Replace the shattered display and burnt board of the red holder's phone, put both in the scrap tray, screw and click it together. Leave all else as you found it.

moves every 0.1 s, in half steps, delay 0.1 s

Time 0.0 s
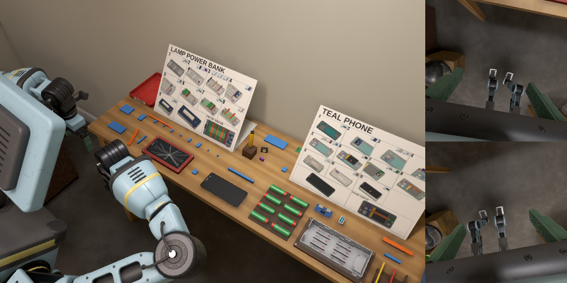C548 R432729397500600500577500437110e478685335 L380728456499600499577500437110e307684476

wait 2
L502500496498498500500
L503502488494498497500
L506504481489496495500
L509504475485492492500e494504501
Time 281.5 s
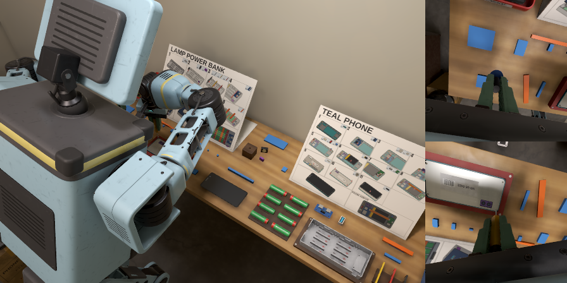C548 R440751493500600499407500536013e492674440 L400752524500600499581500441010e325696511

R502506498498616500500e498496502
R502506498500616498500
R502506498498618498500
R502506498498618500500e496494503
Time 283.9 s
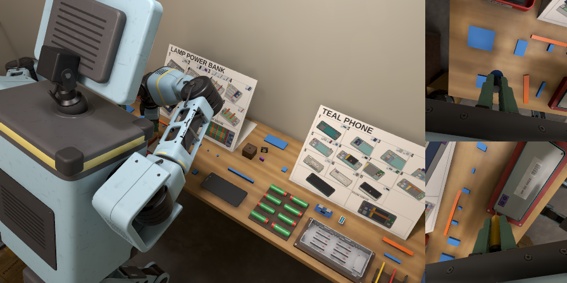C548 R440751493501600500507500400013e488665442 L400752524500600499581500441010e325696511

hold
R498500500
R498496500500492500500
R498494500500452500500
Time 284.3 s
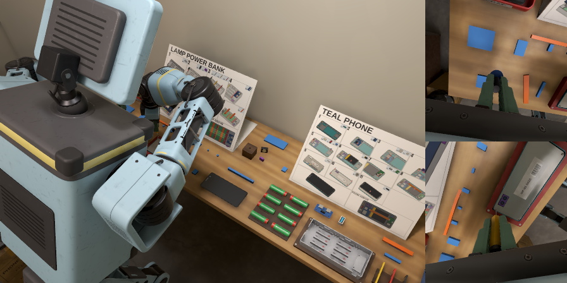C548 R440751493501600499507499400013e489666442 L400752524500600499581500441010e325696511

R500496498500410500500e504508501
R500500498502390500500
R502500500502386500500e506508499
R502500500500384500500
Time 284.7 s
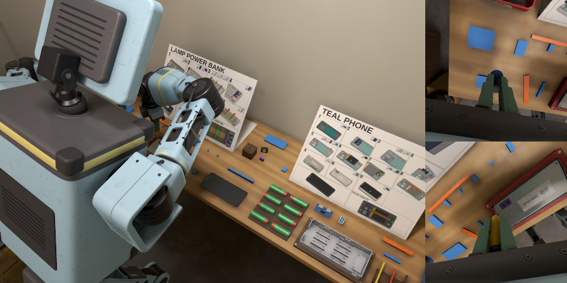C548 R440750493501600499558499419013e490667441 L400752524500600499581500441010e325696511

R500500500500386498500
R500500500502386500500e504508499
R500500500502384500500
R502500500500384500500e502506498
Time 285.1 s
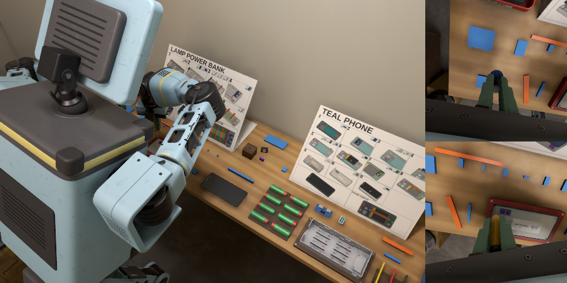C548 R440750493500600500600500501013e491670441 L400752525500600499581500441010e325696511

R502502500500384498500
R500500500502384498500
R500500500502386500500e504506499
R502500500500386500500
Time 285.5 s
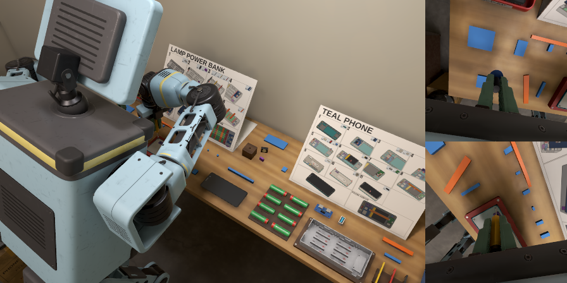C548 R440750493501600499564500577013e492672441 L400752525500600499581500441010e325696511

R502500500500386500500e500504500
R500500500502384500500
R500500502502384500500
R500502500500384500500e500504500
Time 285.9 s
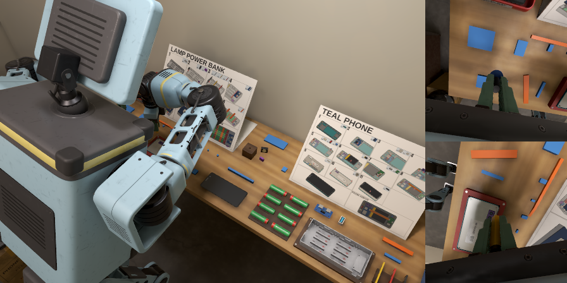C548 R440750493501600499495501600013e492673440 L400752525500600499581500441010e325696511

R500500502502386500500
R500498502502386500500
R500500500502386500500e500504500
R500500500502384500500
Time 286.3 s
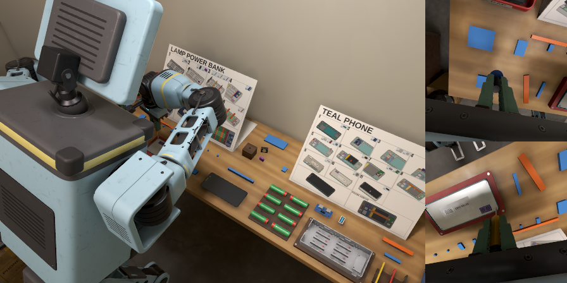C548 R440750493501600499415501553013e492674440 L400752524500600499581500441010e325696511

R498500500502392500500
R498506500500432500500
R500508500500482500500
R500508500500542500500e498494502
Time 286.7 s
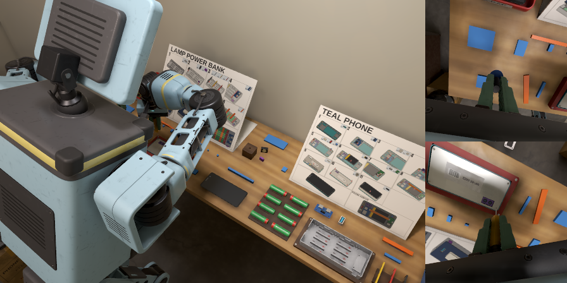C548 R440750493500600499400500494013e492676440 L400752524500600499581500441010e325696511

R502506500500590500500e498492504
R502506500498612498500
R502506500498618498500
R502506498498618500500e498496502
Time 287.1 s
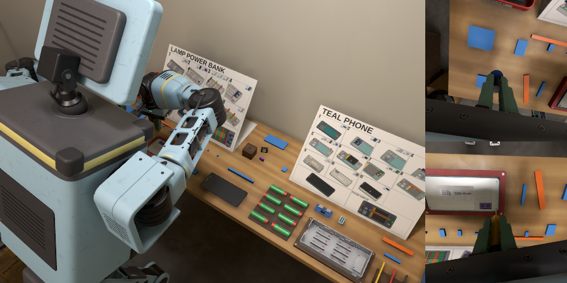C548 R440751493501600499416501554013e492675441 L400752524500600499581500441010e325696511

R502504498500618500500
R502504498498616500500
R502504498498618500500e496496501
R502504498498618500500
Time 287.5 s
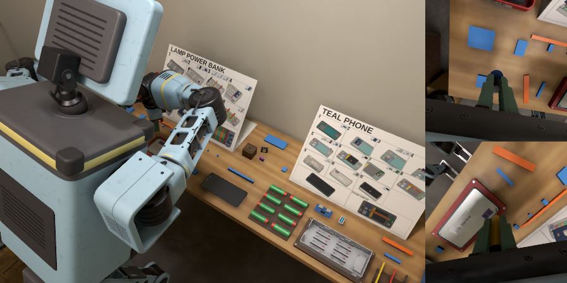C548 R440751493500600500487500599013e492674440 L400752524500600499581500441010e325696511

R502504498498616500500e496492503
R502504498498616500500
R500504498496616499500e494494503
R500504498496618499500
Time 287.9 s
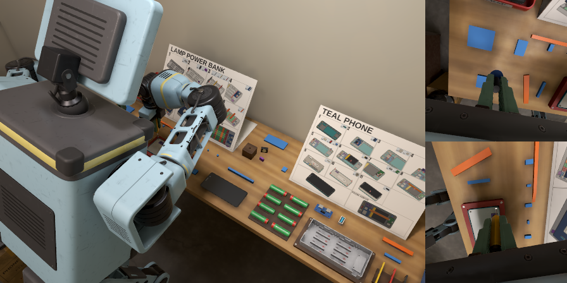C548 R440751493500600500566499575013e492672441 L400752524500600499581500441010e325696511

R500504498498618500500e496494501
R500504498498616500500
R500504498498616500500e496494501
R500504498498616500500e494490503
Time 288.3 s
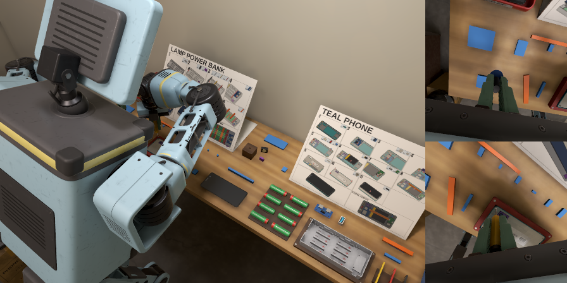C548 R440751493501600500600499499013e491671441 L400752524500600499581500441010e325696511

R500504498498618500500
R500504498498618502500e494492503
R500504498498616502500
R498504500498618500500e490490503
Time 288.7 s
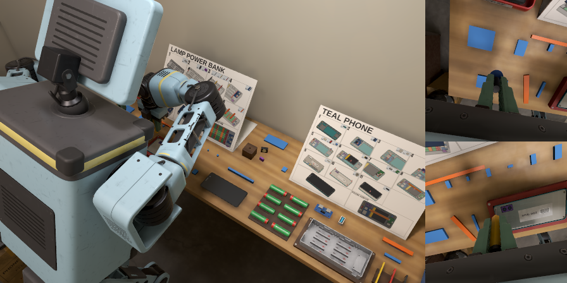C548 R440751493501600500572500431013e491669441 L400752524500600499581500441010e325696511

R498504500498610500500
R498504500498568500500
R500504500500526502500
hold
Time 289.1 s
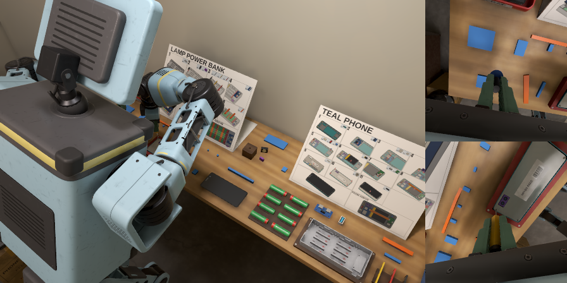C548 R440751493501600499508499400013e489667441 L400752524500600499581500441010e325696511

hold
R498500500
R498496500500492500500
R500494500500452500500e500496500
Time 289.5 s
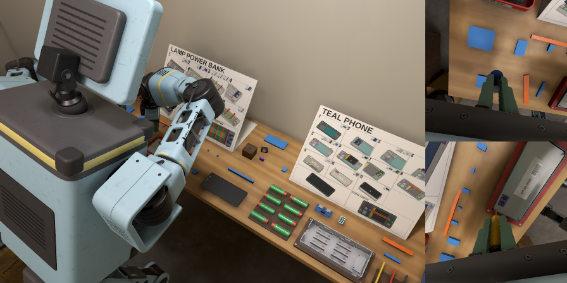C548 R440751493501600500507500400013e490667441 L400752524500600499581500441010e325696511

R500496500500410500500
R500498498500388500500
R500500498500384500500e504508499
R502500500502386500500
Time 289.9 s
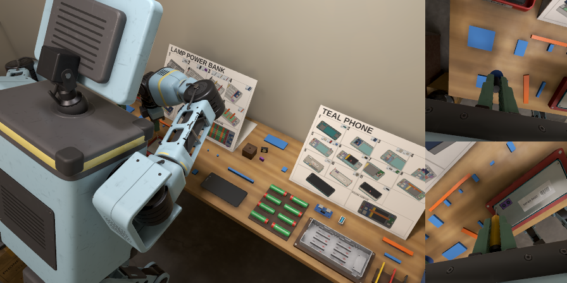C548 R440750493501600499567499426013e490669441 L400752524500600499581500441010e325696511

R500500500502386500500
R500502500500386500500e502508500
R502500500500384498500
R502500500502384498500
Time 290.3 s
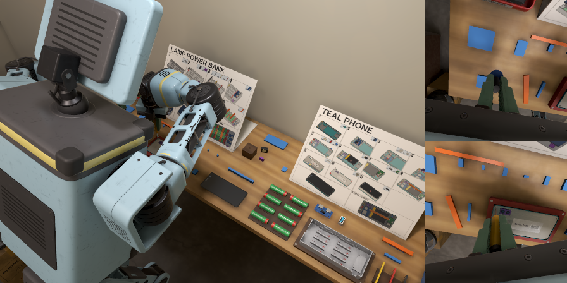C548 R440750493500600499600500490013e491670441 L400752525500600499581500441010e325696511

R500500500502384500500e502506498
R500500500500384500500
R500500500500384500500
R502502500502386500500e502506500
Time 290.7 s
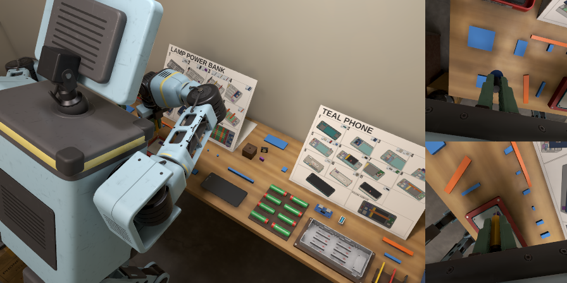C548 R440750493501600499564500577013e492673441 L400752524500600499581500441010e325696511

R502500502502384500500
R500498500502384500500
R498500500500386500500e500504500
R500500500502384498500
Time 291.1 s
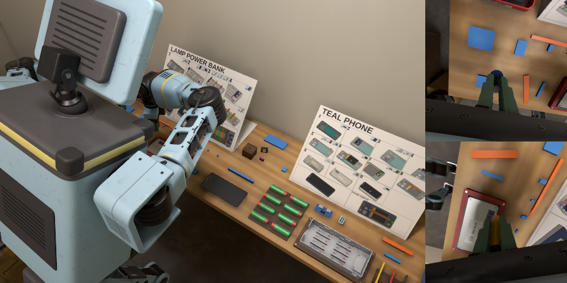C548 R440750493500600499495501600013e492674440 L400752524500600499581500441010e325696511

R500500502502384498500e500502500
R500500500500386500500
R500500500500386500500e500502500
R500500500502386500500
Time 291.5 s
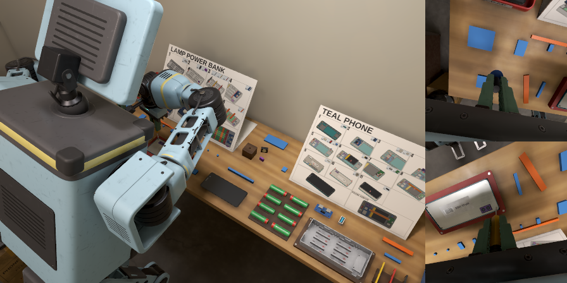C548 R440750493501600499421501561013e492675441 L400752524500600499581500441010e325696511

R500500502502392500500
R500506500500432500500e498504500
R500510500
R498508500500496500500
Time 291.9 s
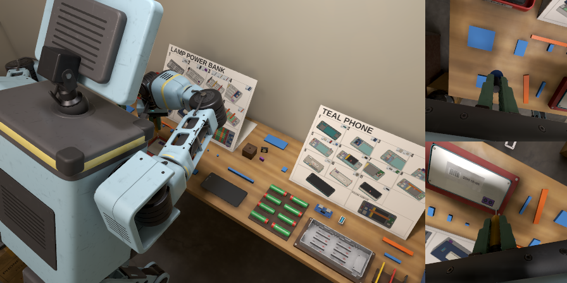C548 R440750493501600499400501493013e492675440 L400752525500600499581500441010e325696511

hold
hold
R500508500500544502500
R500508500500588502500e502500500
